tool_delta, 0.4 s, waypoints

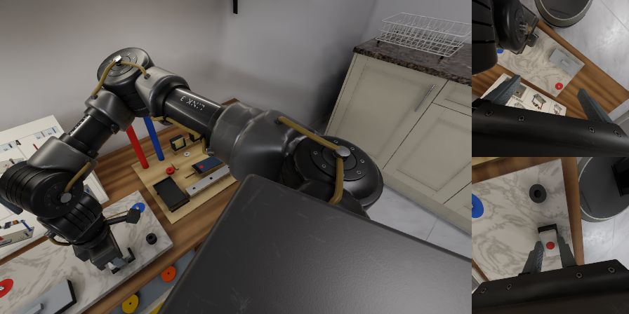R -300 560 201, 0 100 0, 65 0 -76, 29. L -419 329 147, 0 100 0, -47 0 -88, 110. Base. Head -62 45. Camera 614, 0 71 70, 100 0 0

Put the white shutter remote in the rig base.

R500500504500500500495 B500500500 E500500
